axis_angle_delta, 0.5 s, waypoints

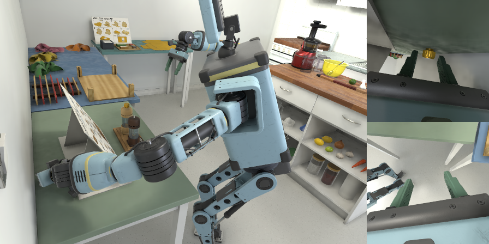R 404 -324 241, 24 42 -87, 86 -51 0, 66. L 683 419 23, 72 -44 -53, 53 85 1, 42. Base. Camera 129 1024 678, 11 -87 -49, -98 -18 11

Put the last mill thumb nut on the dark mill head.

right position: 0.0 0.0 0.0
left position: 0.0 0.0 -0.4; rotation: 0.15 -0.97 0.19 0.2; gripper: 0.2
base: 0.0 0.0 0.0
